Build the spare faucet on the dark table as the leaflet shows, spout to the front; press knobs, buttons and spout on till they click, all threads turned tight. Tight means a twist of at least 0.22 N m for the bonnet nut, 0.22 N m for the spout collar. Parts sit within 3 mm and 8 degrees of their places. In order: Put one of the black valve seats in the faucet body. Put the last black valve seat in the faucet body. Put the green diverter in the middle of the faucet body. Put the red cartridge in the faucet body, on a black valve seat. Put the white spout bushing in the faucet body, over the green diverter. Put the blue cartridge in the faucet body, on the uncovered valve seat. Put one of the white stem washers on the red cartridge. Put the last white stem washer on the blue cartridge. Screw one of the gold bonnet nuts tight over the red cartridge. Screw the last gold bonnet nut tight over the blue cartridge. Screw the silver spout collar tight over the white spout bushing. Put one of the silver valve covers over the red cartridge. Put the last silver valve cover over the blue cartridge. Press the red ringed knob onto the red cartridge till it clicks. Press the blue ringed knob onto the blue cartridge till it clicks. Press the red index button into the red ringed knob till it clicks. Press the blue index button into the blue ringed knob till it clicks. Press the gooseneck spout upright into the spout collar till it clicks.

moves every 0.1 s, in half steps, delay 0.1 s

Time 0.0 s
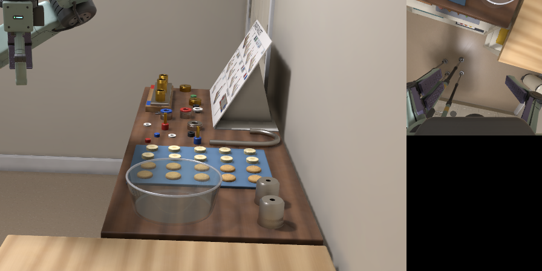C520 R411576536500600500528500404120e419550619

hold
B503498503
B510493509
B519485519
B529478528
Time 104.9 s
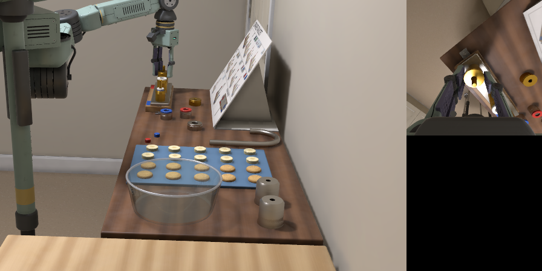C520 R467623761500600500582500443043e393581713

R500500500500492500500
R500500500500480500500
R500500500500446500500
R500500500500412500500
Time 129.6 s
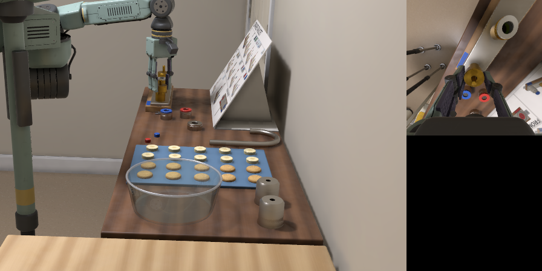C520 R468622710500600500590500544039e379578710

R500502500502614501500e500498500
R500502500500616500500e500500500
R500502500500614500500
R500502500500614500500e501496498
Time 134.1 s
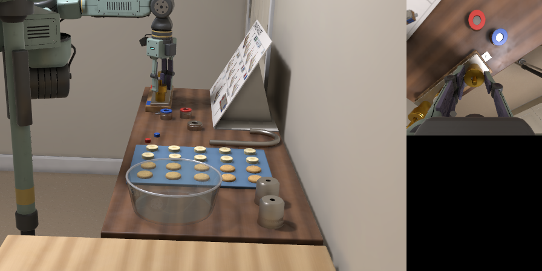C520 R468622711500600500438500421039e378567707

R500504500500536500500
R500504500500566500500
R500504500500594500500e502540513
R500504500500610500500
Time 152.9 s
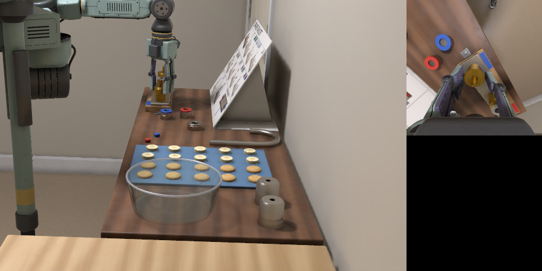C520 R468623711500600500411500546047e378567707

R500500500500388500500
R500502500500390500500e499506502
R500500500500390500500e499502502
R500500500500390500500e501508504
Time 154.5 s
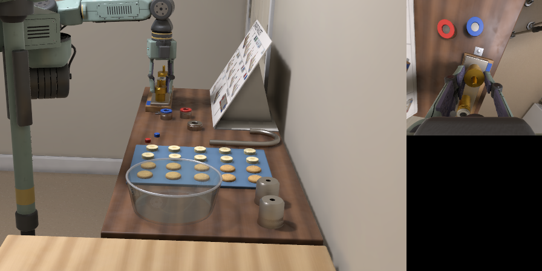C520 R468624711500600500401500483039e378573709

R500502500500610500500e501516504
R500502500500608500500e500500500
R500502500500608500500
R500502500500608500500e500500500
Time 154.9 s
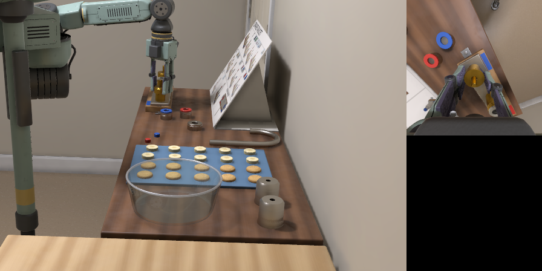C520 R468624711500600500413500549039e379577710

R500502500500612500500e499492497
R500502500500610500500
R500502500500612500500e500502500
R500502500500610500500e500500500
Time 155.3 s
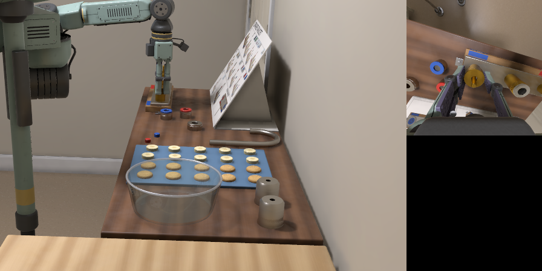C520 R468624711500600500481500598039e379577710

R500502500500610500500
R500502500500610500500e500500500
R500502500500612500500e499492497
R500500500500612500500
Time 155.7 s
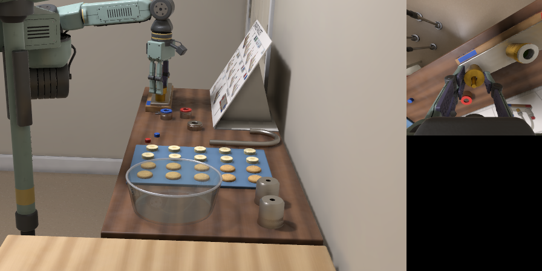C520 R468624711500600500556500583039e379578710

R500500500500608500500e502502501
R500500500500610500500e501494498
R500500500500610500500
R500500500500610500500e502500501
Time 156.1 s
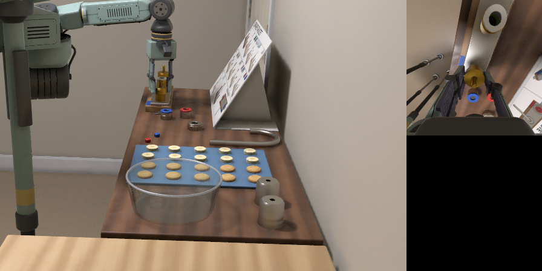C520 R468624711500600500598500520039e378577710

R500500500500610500500e501492498
R500500500500608500500
R500500500500610500500e502502501
R500500500500616500500e501492498
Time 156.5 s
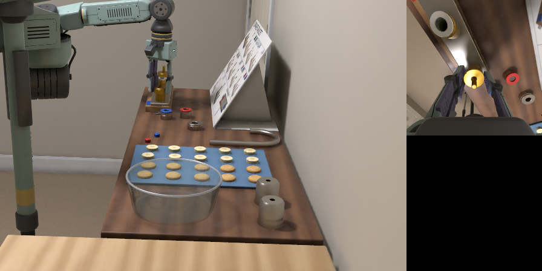C520 R468624710500600500585500447040e378578710

R501500503502606501500
R500500500502570501500
R499500502500530500500
hold
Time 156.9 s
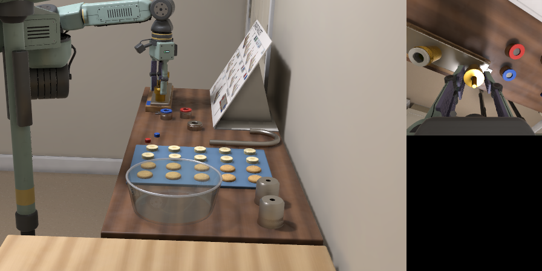C520 R468624710500600500541500409039e379578710

hold
R501500503500502500514
hold
hold
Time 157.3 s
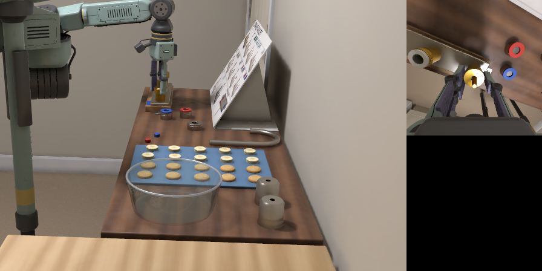C520 R468624711500600499540500408040e379578710

hold
hold
hold
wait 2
R501482498
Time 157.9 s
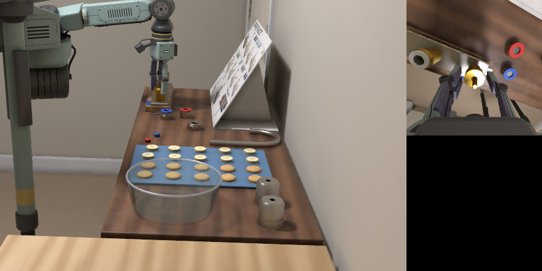C520 R468624711500600500539500408053e379578710

R501460498
R501440498
R501432496500496500507
R510440484500486500500
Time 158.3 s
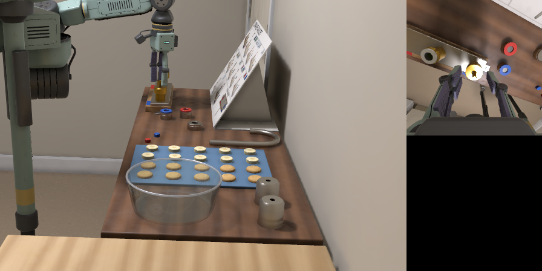C520 R468615710500600500540500408053e380575709

R521458469500470500500
R531480454500448500500
R534498444500428500500
R538510439500414500500
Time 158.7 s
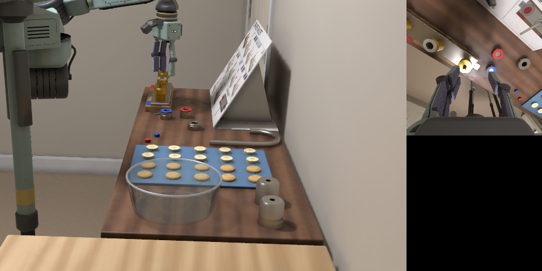C520 R472608704500600500563500422060e384568708

R538516439500408500500e535476496
R538520441500404500500e539486499
R537522443501404498500e542504506
R537522443501404498500e546510508
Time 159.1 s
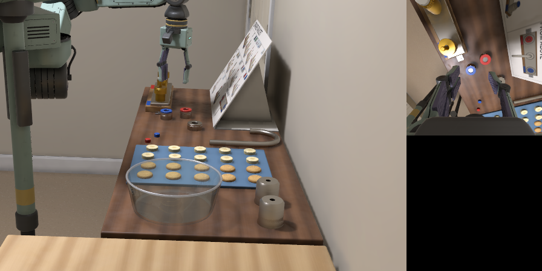C520 R480611691499600500597501476060e391562707

R538524441499402497500e550514507
R537526443498402499500e552518508
R537526443498406499500e552510503
R536526445500418500500e552510502
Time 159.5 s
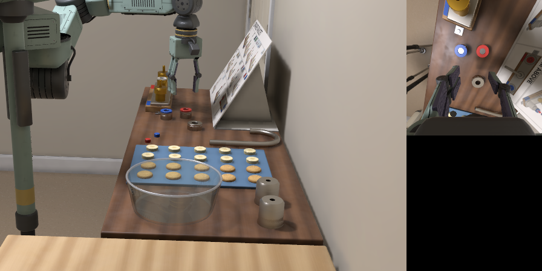C520 R488616679500600500590500543060e401564708

R534528444501430498500e553514500
R532530450501450498500e549512498
R528530457500468500500
R518530474498486499500
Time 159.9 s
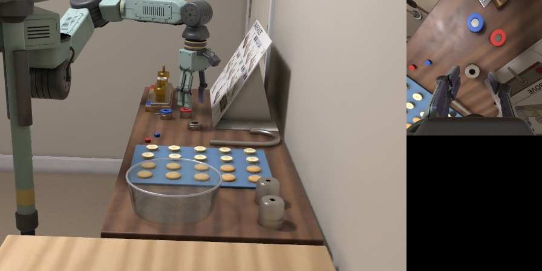C520 R495622668500600501563499578060e413566708

R506526489
R501516498
R500504500500500500500
hold
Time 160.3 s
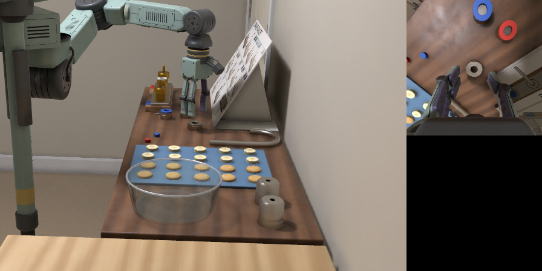C520 R496626666500600500560500580060e416567708

hold
R500500500
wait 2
R500514500
R500528500
R498542499
R497546501
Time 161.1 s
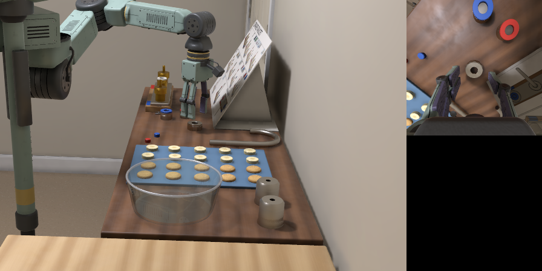C520 R496629666500600500560500580060e416569708

R499540502
R500528500
R501514498
R500504500
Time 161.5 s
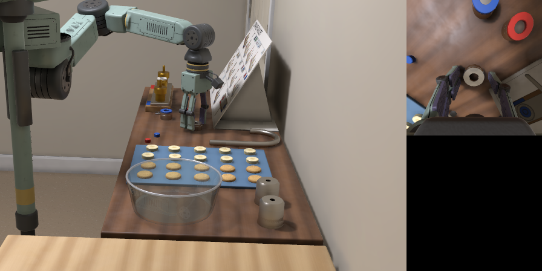C520 R496637666500600500560500580060e417572709

hold
R499498502500500500472
R500500500
hold
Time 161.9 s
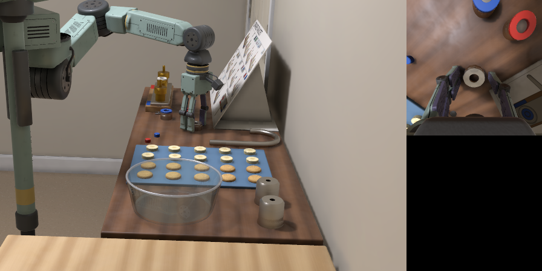C520 R496637666500600500560500580058e417572709

hold
hold
hold
hold
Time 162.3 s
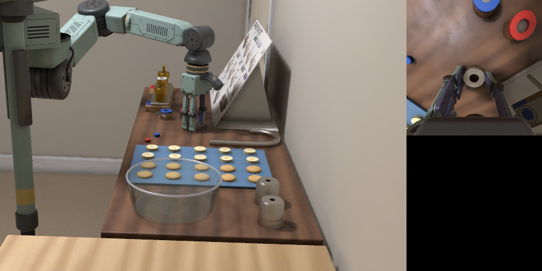C520 R496638666500600500560500580043e417572709

hold
hold
hold
R499480502500498500500
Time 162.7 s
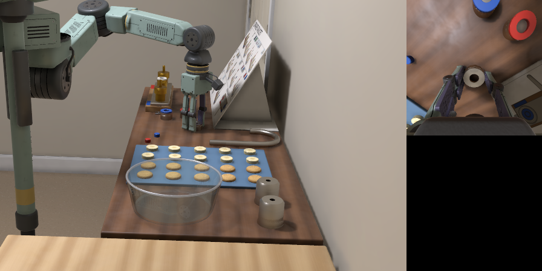C520 R496638666500600500560500580043e417572709

R499460504500496500500
R499448515500486500500
R500446525500476500500
R499454538500460500500e482486498
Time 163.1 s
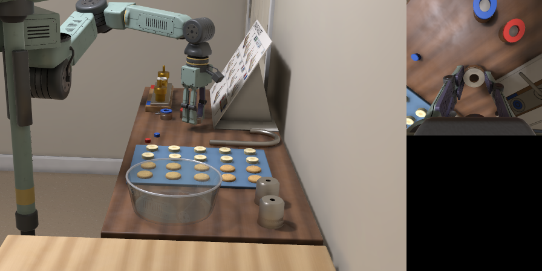C520 R496631667500600500557500582043e416569709

R500462549500448500500e482504504
R499472557500432500500e480502503
R500478559500420500500e480486497
R498482559502410501500e481492500
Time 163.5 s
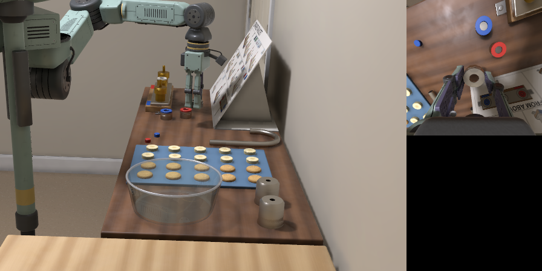C520 R496623677500600499523501597043e411568709

R498484561502406501500e486504504
R500488561500404500500e485498501
R497492563500404500500
R493490561503404499500e484492498
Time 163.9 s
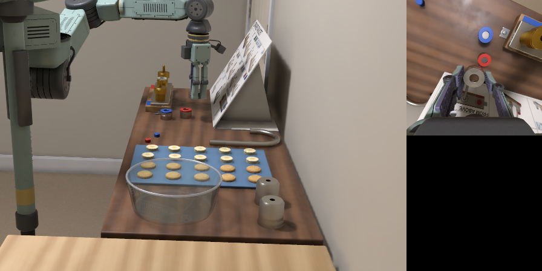C520 R496620688500600500467500594043e408567709

R491490561503402499500e484506503
R487490561500400500500
R483490560500402500500
R478488558500402500500e475494500
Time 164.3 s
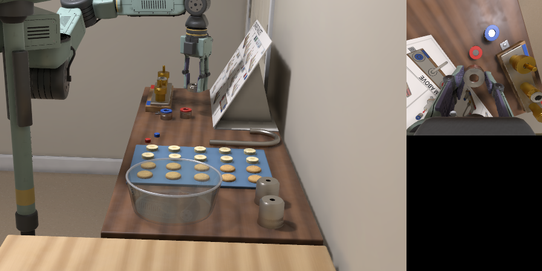C520 R494618702500600500410500543043e404566709

R472490556500402500500e473508505
R467492552500402500500e468498499
R462492548502402501500e465482492
R459490545502404501500e465496496
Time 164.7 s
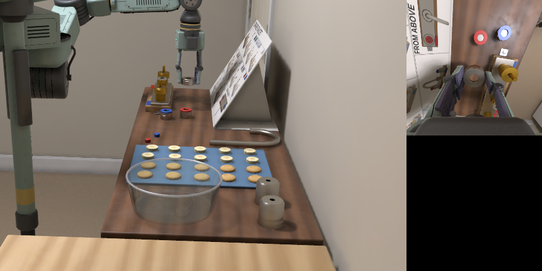C520 R488616714500600500403500474043e399565708

R457490544500406500500e464506500
R457492544500414500500
R457492544500424500500
R457494544500438500500
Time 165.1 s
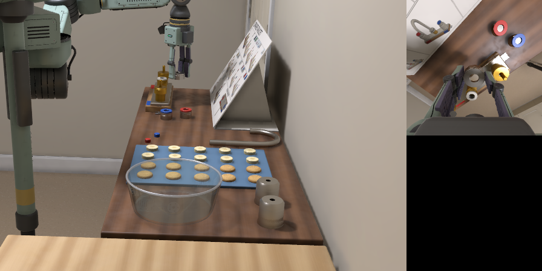C520 R480614723500600500440500420043e391564708

R457496544500452500500
R459500545500468500500
R463504540500480500500
R474512527500490500500
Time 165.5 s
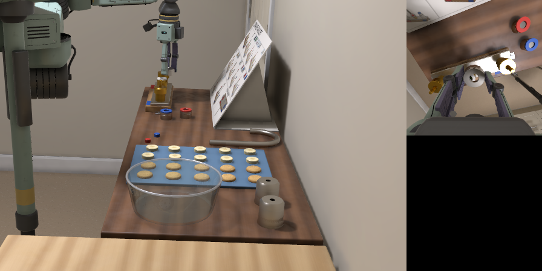C520 R471613732500600500473500404043e385562706

R487518512
R497514503
R500506500
hold
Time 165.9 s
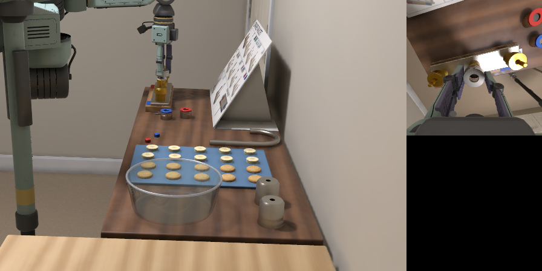C520 R467616736500600500477500403043e382563706

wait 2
R501502498
R501504498
R500510500
R500514500
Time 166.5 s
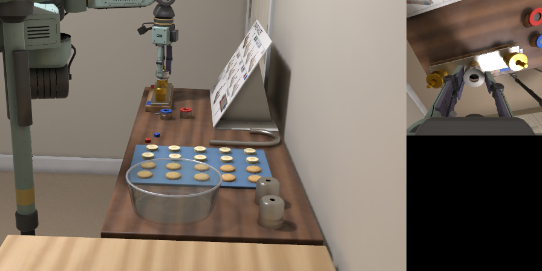C520 R467617736500600500477500403043e382563706

R500516500
R500514500
hold
R500504500
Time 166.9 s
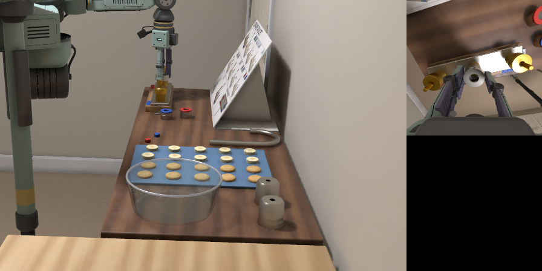C520 R467619736500600500477500403043e382564706

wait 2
R500504500500516500500
R500504500500536500500
R501504498500568500500
R501504498500596500500e500532513
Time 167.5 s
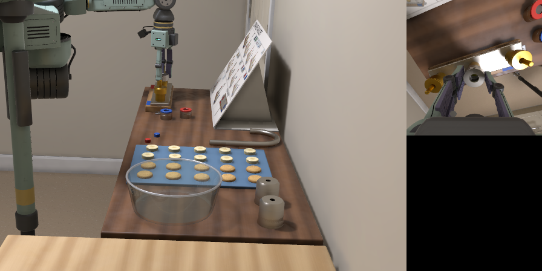C520 R467619736500600500467500406043e382565707

R501504498500610500500
R501504498500614500500
R501504498500616500500
R501504498500616500500
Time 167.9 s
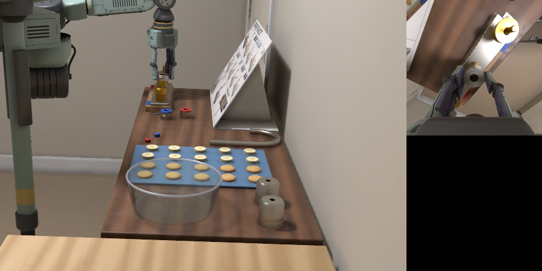C520 R467619736500600500413500451043e382571709

R501504498500616500500
R501504498500616500500
R501504498500616500500
R501504498500616500500e500502500
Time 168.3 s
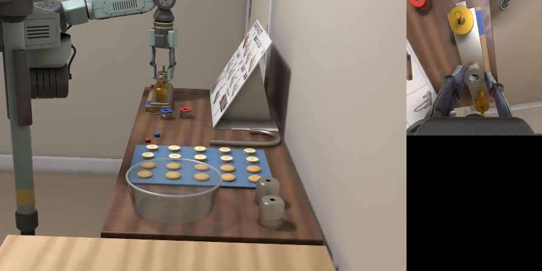C520 R467620736500600500405500530043e382575710

R501502498500616500500
R501502498500616500500
R499502497500616500500e499506502
R499502497500614500500e497488497
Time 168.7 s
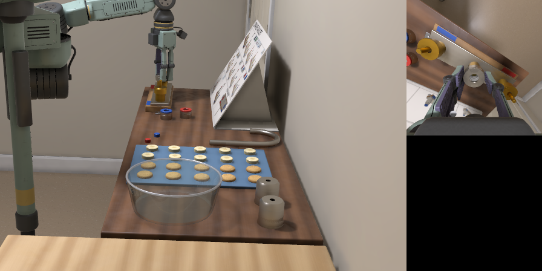C520 R467620736500600500456500590043e382577711

R499502497500616500500
R498502499502614501500
R498502499502614501500e501508503
R498502499502612501500e499490497
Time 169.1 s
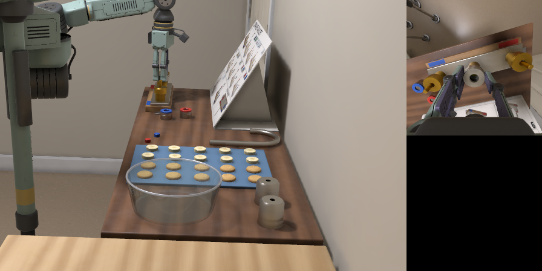C520 R467620736500600500535500594043e382577711

R500502500502614501500
R500502500502614501500
R500502500502614501500e498498499
R500502500500614500500e498484495
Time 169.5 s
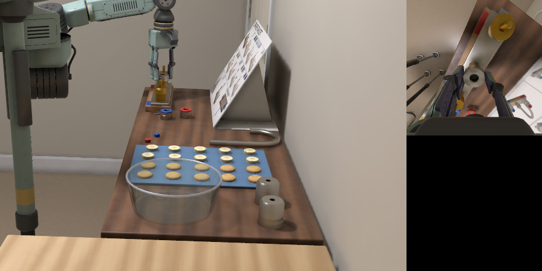C520 R467620736500600500592500540043e383577711

R500502500500616500500
R500502500500614500500
R500502500500614500500
R500500500500608500500
